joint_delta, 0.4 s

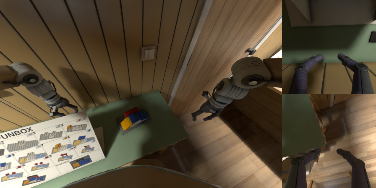R joints 109 49 -120 118 -70 3 -113, 338 -324 152, 0 0 -100, 0 -100 0, 42, tips 0 -30 146, 0 29 146. L joints 102 53 -125 87 -64 8 54, 396 440 104, 0 -1 -100, -35 94 -1, 40, tips 0 32 146, 0 -24 146. Torso joints 558. Base. Head 0 48. Camera 98 0 625, 67 0 -74, 0 -100 0

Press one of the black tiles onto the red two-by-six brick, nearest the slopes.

R501499500499499501500500i500500500 L510669511479461475282499t500496500i500497501 B500500500 E500501
